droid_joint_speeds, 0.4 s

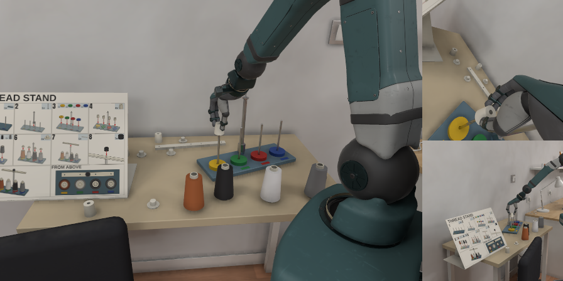R joints 25 12 125 5 0, 514 -194 951, 2 -1 -100, 91 -41 2, 19, tips 15 28 124, 24 62 125, 7 63 125. Torso joints 580. Base. Camera 22 497 1309, 54 -72 -44, -79 -61 3

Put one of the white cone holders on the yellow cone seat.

[0.04, 0.25, 0.11, -0.37, 0.46, 0.95, 0.000, 0.000, 0.000, 0.000, 0.000, 0.000, 0.000, 0.000, 0.000, 0.000, 0.000, 0.000, 0.000]
